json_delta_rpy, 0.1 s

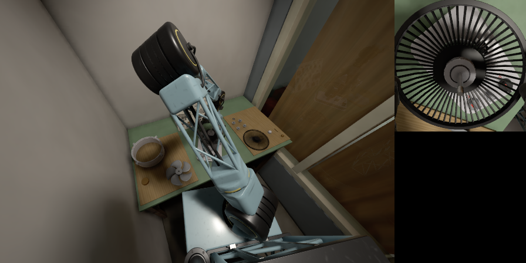R 595 -8 972, -1 0 -100, -81 -59 1, 152, tips 0 -90 177, 30 117 164, 0 89 178, -30 118 163. Base. Camera 15 191 1699, 61 -10 -78, -16 -99 0

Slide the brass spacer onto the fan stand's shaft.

{"arm": {"position": {"x": -0.1, "y": -0.8, "z": 1.9}, "thumb": {"thumb_x": 0.0, "thumb_y": 2.0, "thumb_z": 0.4}, "index": {"index_x": 0.0, "index_y": 2.4, "index_z": -2.2}, "middle": {"middle_x": 0.0, "middle_y": -1.6, "middle_z": 0.2}, "ring": {"ring_x": 0.0, "ring_y": 0.3, "ring_z": -1.1}}}
